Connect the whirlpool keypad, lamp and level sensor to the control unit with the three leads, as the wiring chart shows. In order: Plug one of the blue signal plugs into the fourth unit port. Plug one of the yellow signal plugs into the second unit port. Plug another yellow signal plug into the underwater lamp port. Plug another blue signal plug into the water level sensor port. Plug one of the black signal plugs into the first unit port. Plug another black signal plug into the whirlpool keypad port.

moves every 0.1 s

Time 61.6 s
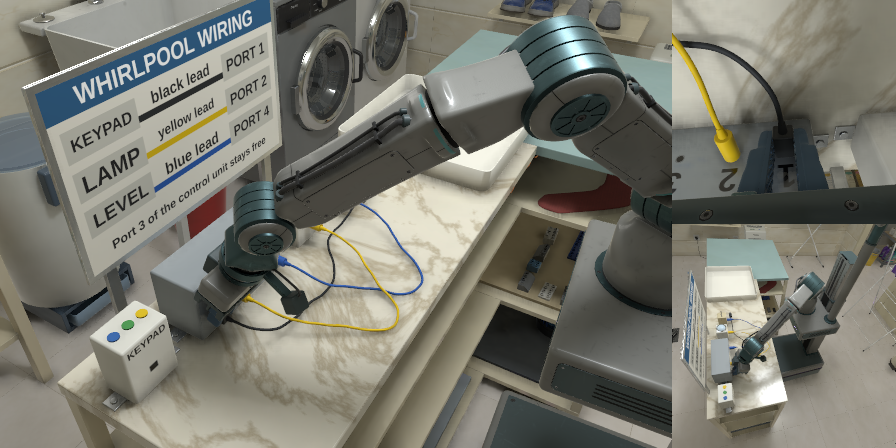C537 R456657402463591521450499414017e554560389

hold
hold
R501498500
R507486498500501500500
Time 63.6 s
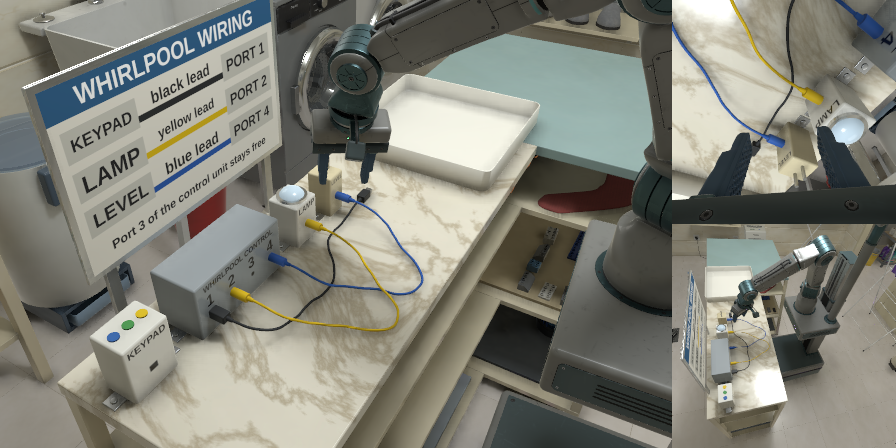C537 R502629453492596528401494491055e579535404

R529490538497519498506
R525498539497519498500e493501510
R519508541497519499506e483507509
R508521538497519499500
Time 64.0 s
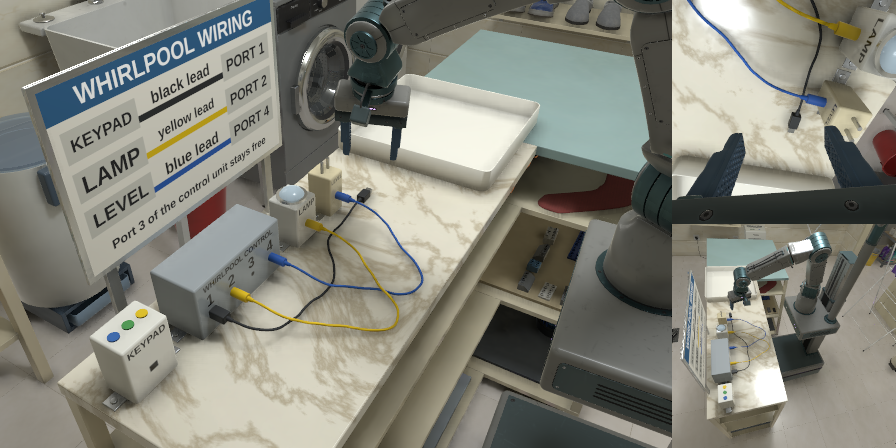C537 R513628469501597524402496519067e577535409

R499530534497519499503
R493537530497518499500
R492537527498517499500
R492534524498514500500
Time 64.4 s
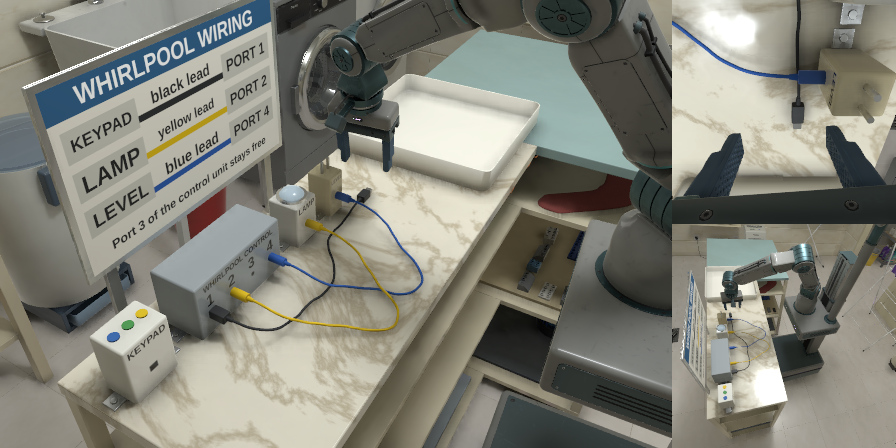C537 R511642482509598518410500544070e560546415

R493528520499509500500
R496517512
R499506504500501500500
R500500499
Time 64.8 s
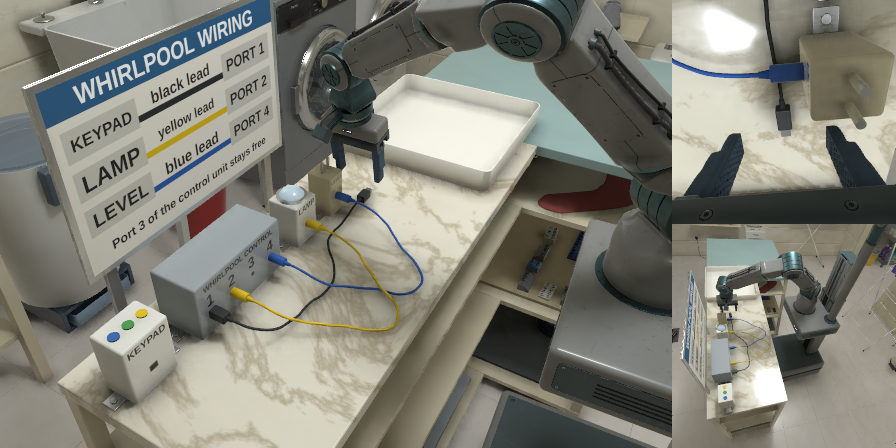C537 R509650488511598516414501551070e553552419

hold
R500502501500500501461
R502512504500499501500
R504523506500498500500
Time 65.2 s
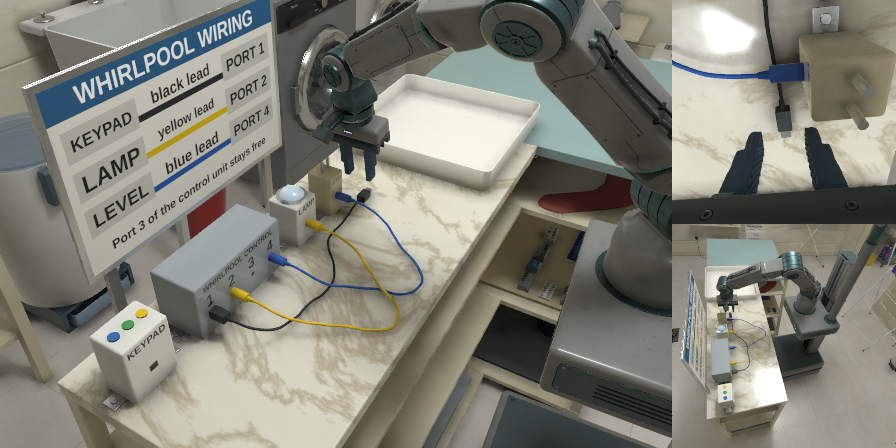C537 R509651488510598516414500552035e553552420

R504529506
R503527505500498500500
R503522503
R501516502
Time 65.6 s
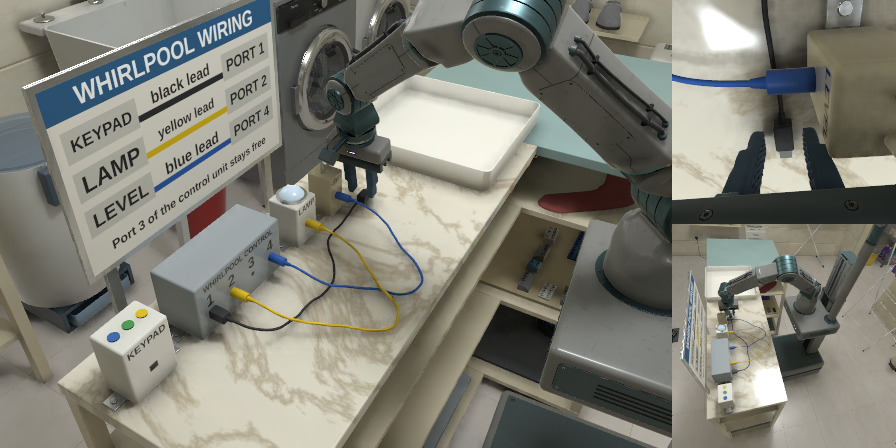C537 R510663490510598517413500549031e549556422

R500509501
R500503500
hold
R500500500500500500469
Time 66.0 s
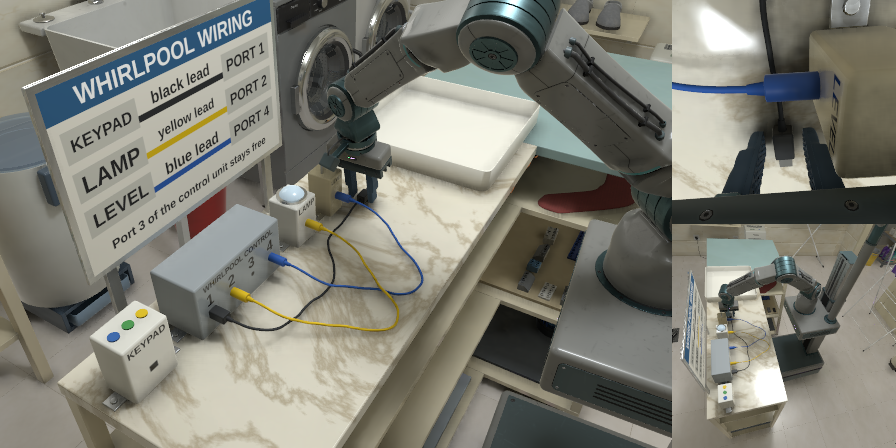C537 R511665490509598517413500549031e548557423

hold
hold
R500500500
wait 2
R512492491
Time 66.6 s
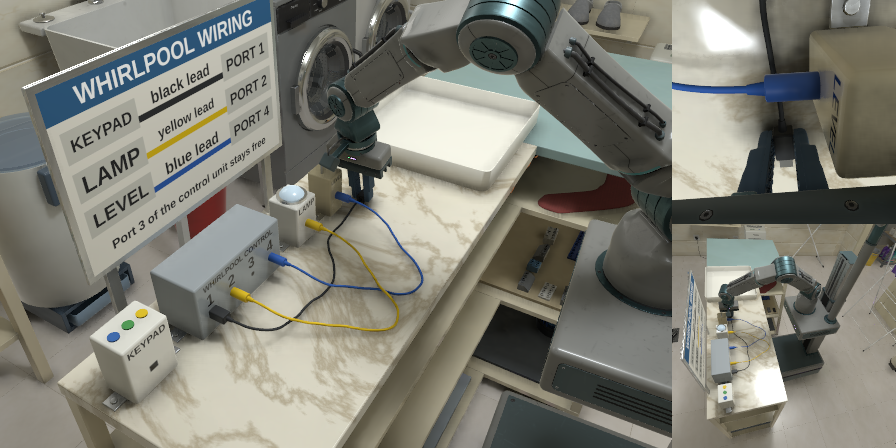C537 R511665490509598517413500549016e548557423

R525484482
R536482472500497500500
R541487467500494499500
R541492462500489499500e538471478
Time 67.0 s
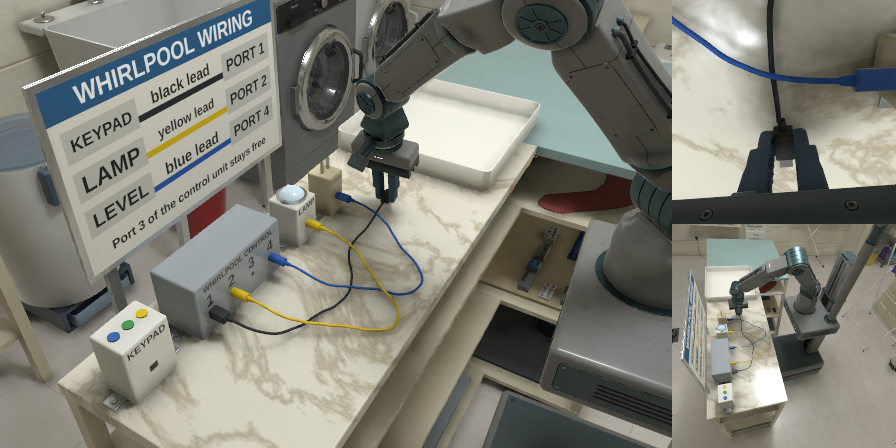C537 R524659480508598517411500545016e560546416

R538494458500485499500e540473480
R533496454500483499500e542475481
R527497451499483500500e542478483
R521497448499484500500e540482483
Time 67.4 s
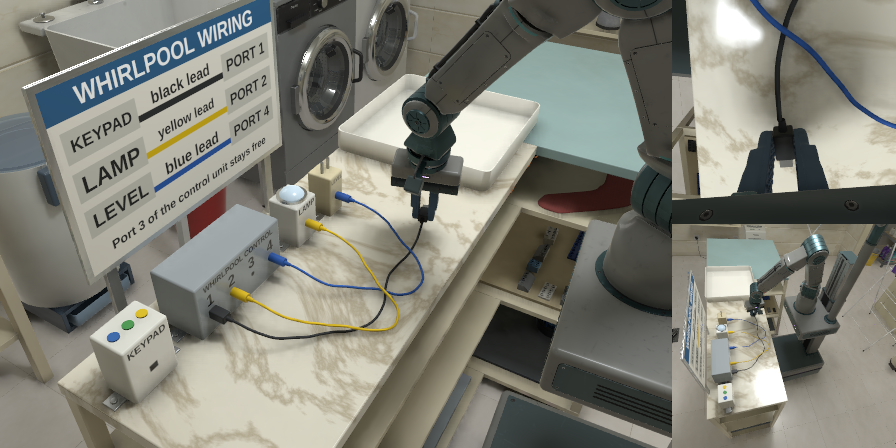C537 R538657461504598519403499523016e577535408

R515497446500484499500e538486484
R509497444500483499500e534490485
R503497443500483499500
R495498444500483500500
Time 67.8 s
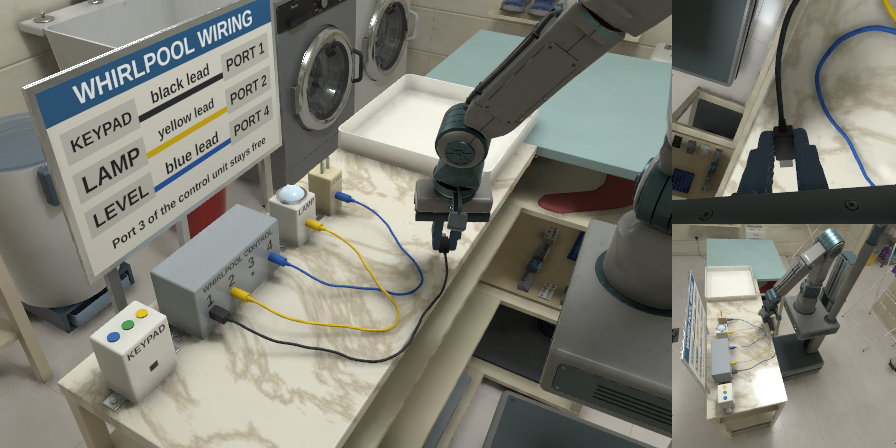C537 R542656438500598520400500499016e592531401

R488499444499483500500
R480499446499483500500
R474499448499483500500
R467499451500483500500
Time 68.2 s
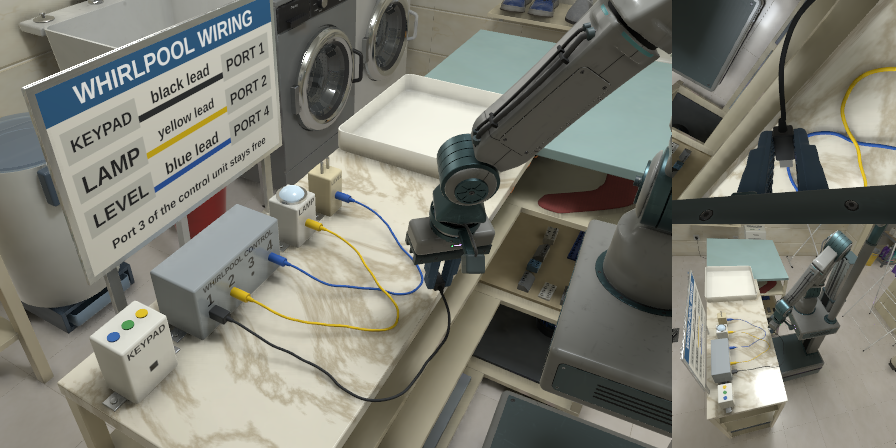C537 R535656415495598519403500475016e595532394

R464500454500483500500
R462500456499483500500
R461500457499483500500
R459500459499483500500
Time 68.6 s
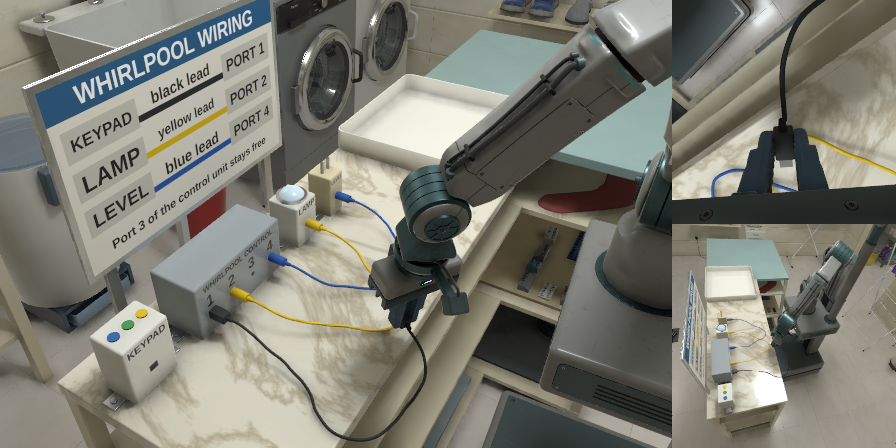C537 R520655396491598517412501452016e589537386

R457500460500482500500
R455500464500483500500
R453500467499483501500
R450500471499483501500e471523491
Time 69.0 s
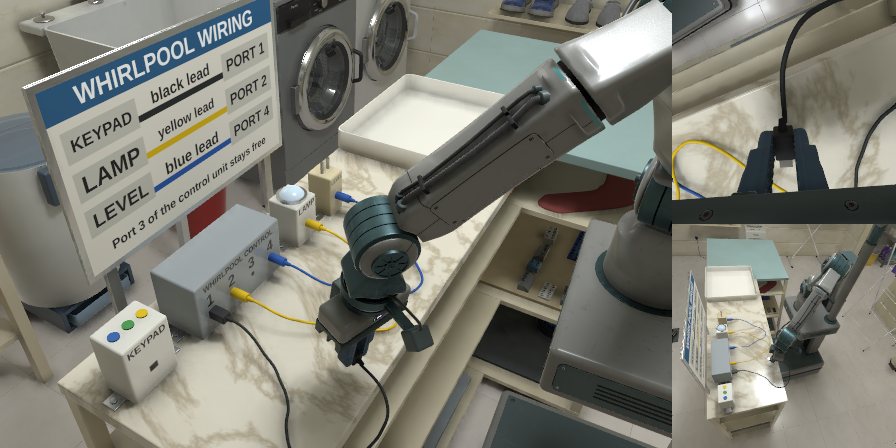C537 R502656380488598515427501432016e578545381

R447500475499483500500e469526493
R445501480500483500500e465528498
R444501484500484501500e464529502
R443500489499489501500e463533503
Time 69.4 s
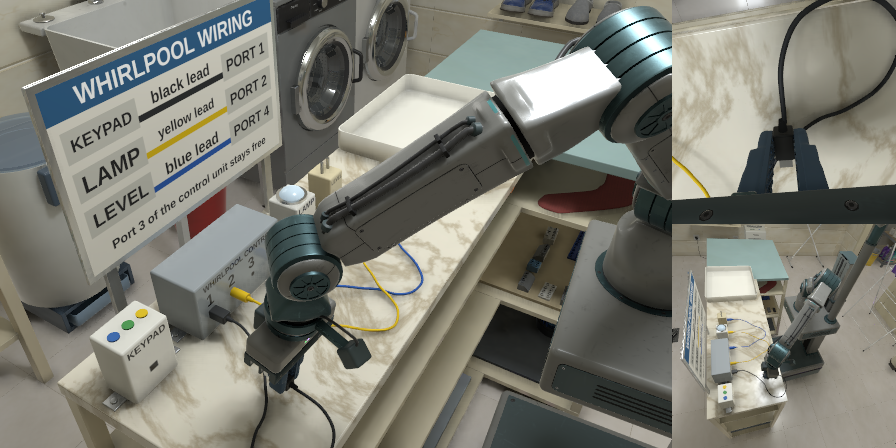C537 R479656371485598511446501416016e564557379

R443501492
R444503499
R447504505
R457504510500500501500
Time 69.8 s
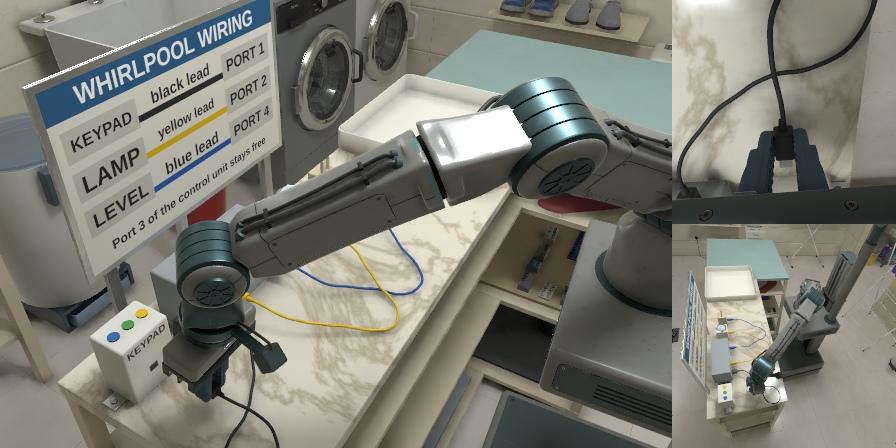C537 R456657369484598510449500414016e548575382

R469504511
R483502508
R494500503
hold
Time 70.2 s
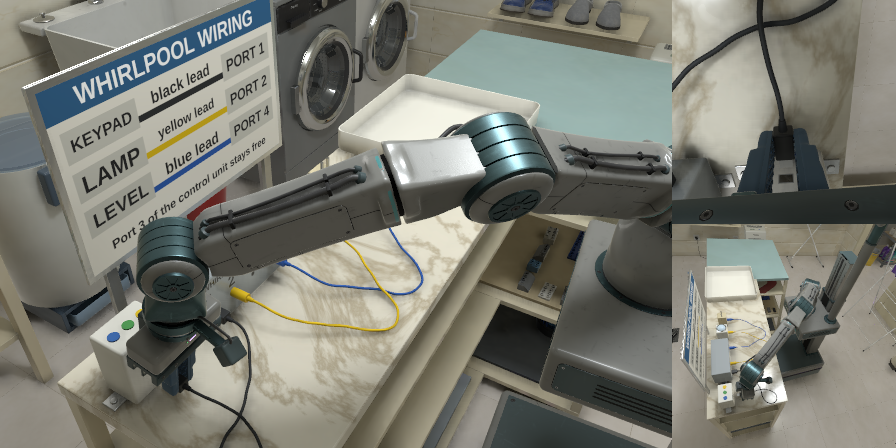C537 R447658373484598510449500414016e541584386

hold
hold
R498499503501499500500
R495497506
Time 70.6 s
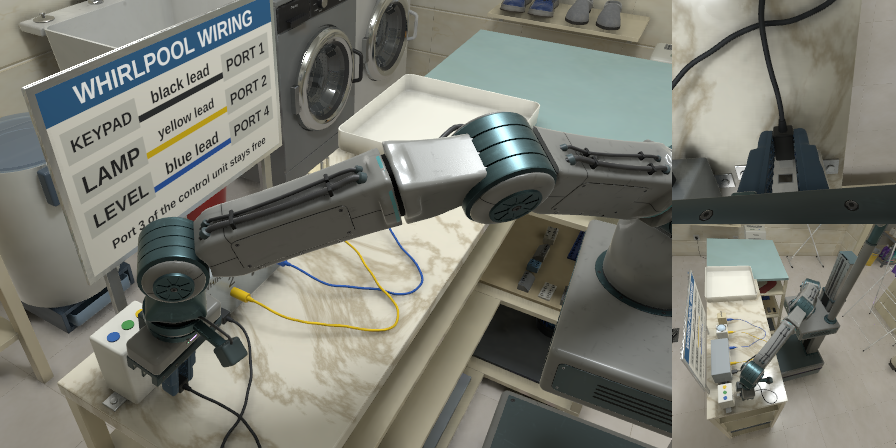C537 R447658373483598510450500414016e541584386

R493498507
R493499505
R493500504500500501500
R493500505
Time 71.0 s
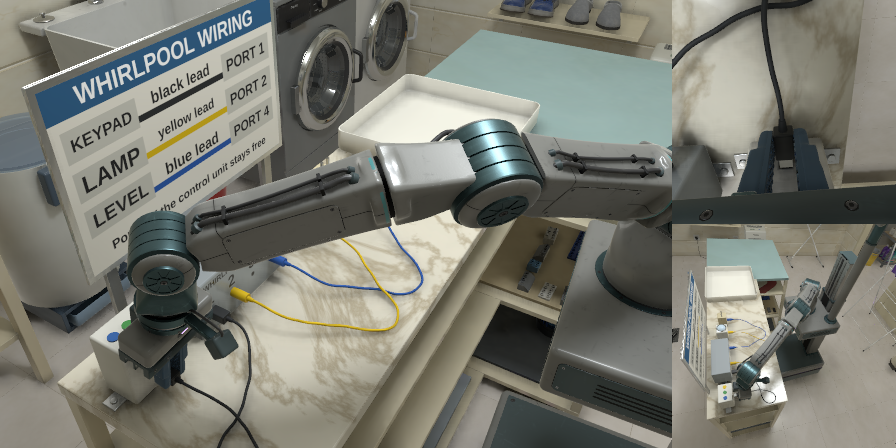C537 R444657375483598510450501413016e539587388

R491500506
R489500507
R489500507
R489501507
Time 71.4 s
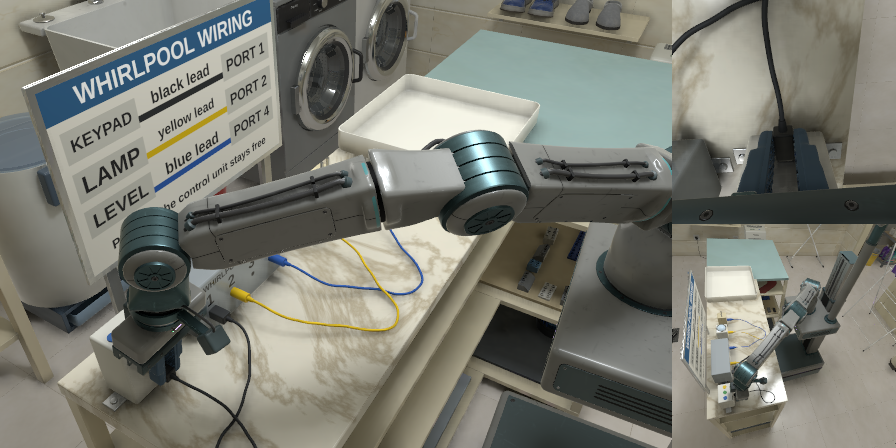C537 R442657376484598510450501414016e536592391

R490501506
hold
hold
R497500502
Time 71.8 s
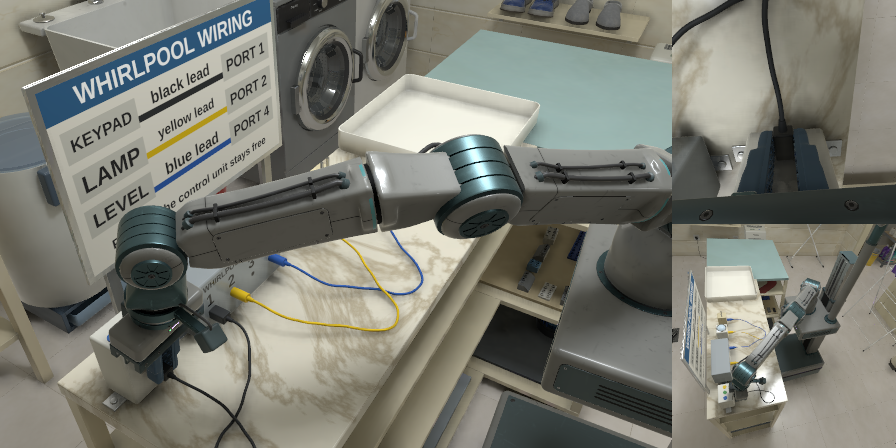C537 R442657377484598510450501413016e536594391

R501500500
R502500500
R502500500
hold
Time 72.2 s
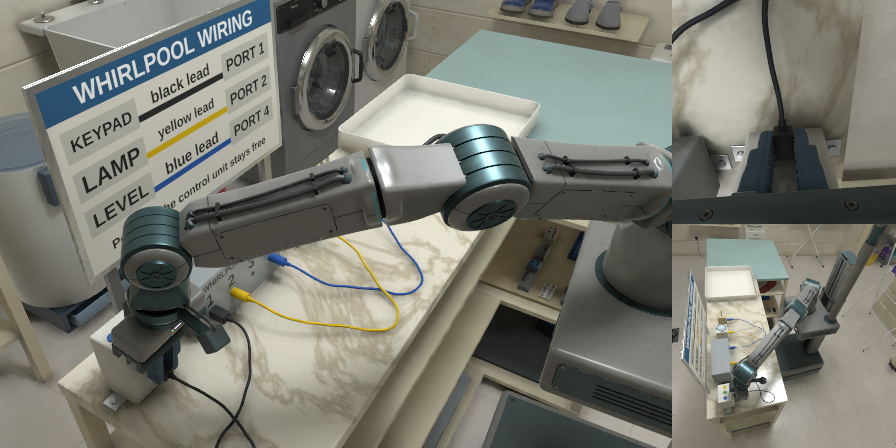C537 R442657377482598510450500413016e537590390

R502500500
hold
hold
R502500500
hold
hold
R501499500500500500500 B500500500
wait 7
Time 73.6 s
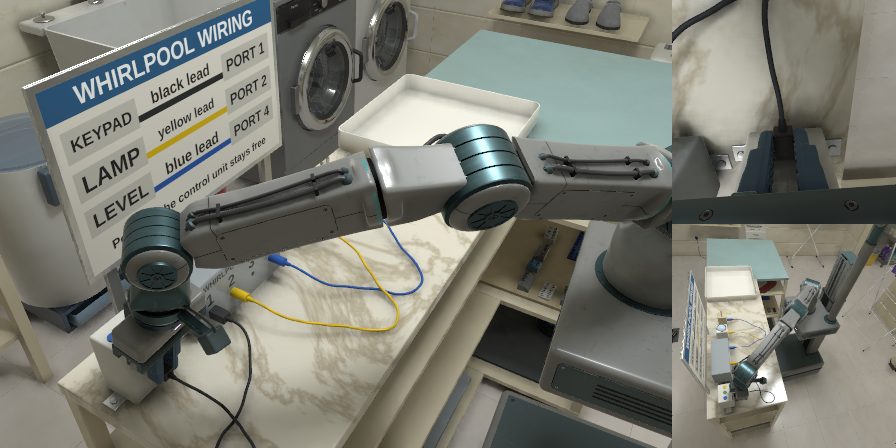C537 R442657377482598510450500413016e537589390

R500499500500500500515
hold
hold
hold
R502497500
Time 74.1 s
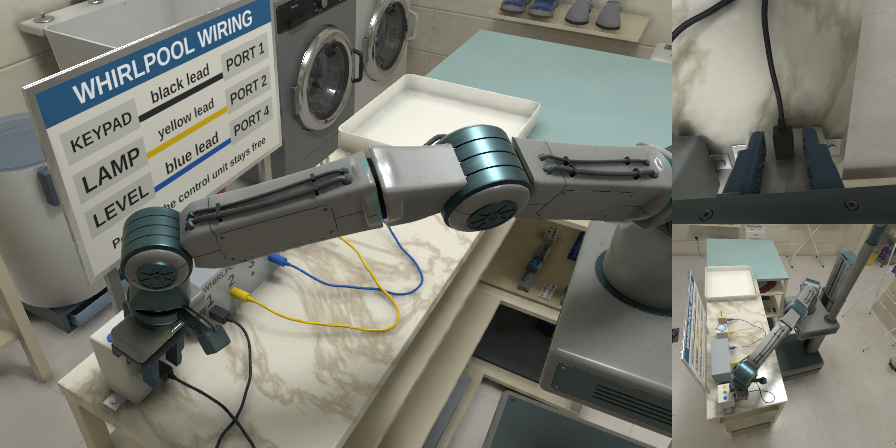C537 R442657376482598510450500413031e537590390

R505485498500500499500
R509471495
R514461491
R520458489500500500518
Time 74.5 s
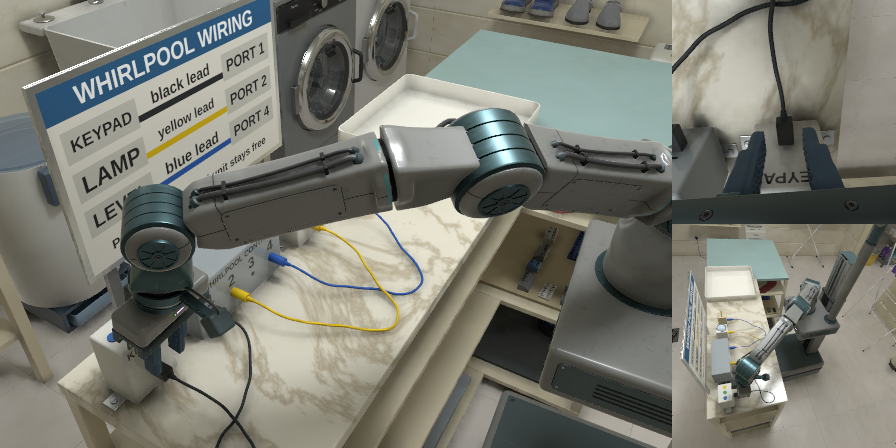C537 R444649375483598510450500413031e540583389

R525459485
R528461484500500500525
R529463483
R529464483500500500513
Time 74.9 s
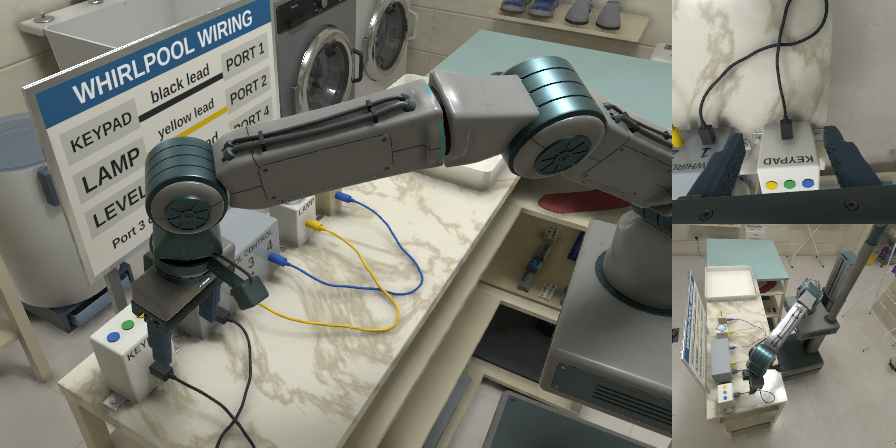C537 R456630368482598510450500413067e551567385

R526468484
R521475487
R511486493
hold
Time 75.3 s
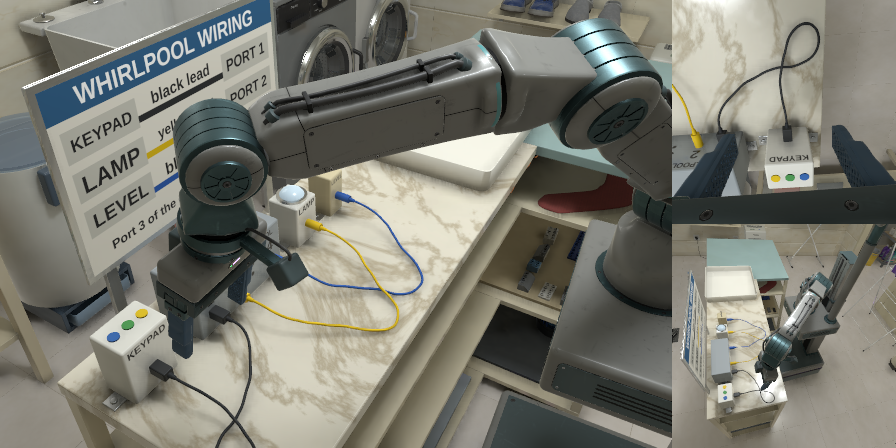C537 R465620363482598510450500413080e559559383

hold
hold
hold
hold
R501500500
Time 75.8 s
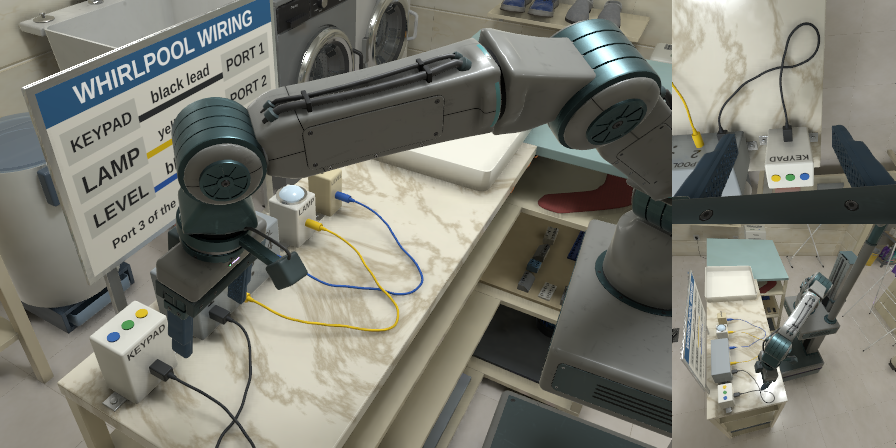C537 R465620363483598510450500413080e559559383

hold
hold
hold
hold
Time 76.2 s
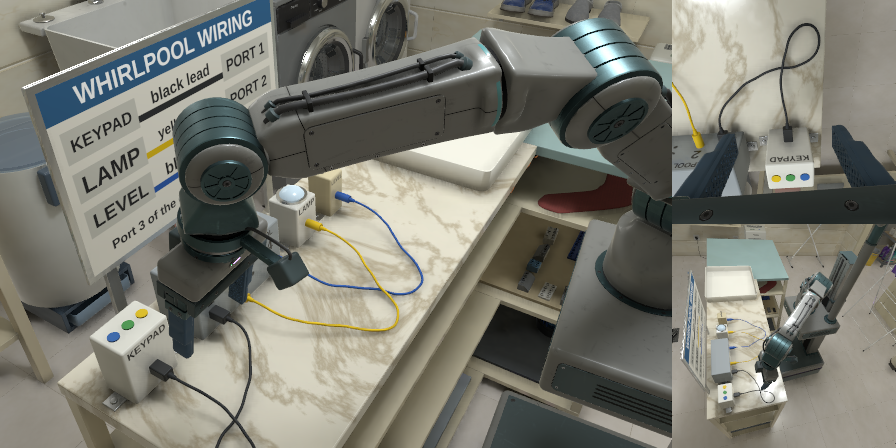C537 R465620363483598510450500413080e559559383

hold
hold
hold
hold
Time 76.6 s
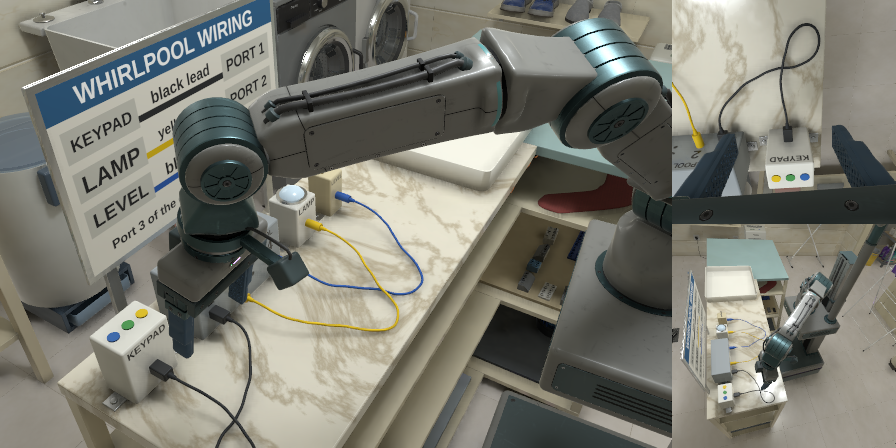C537 R465620363483598510450500413080e559559383

done
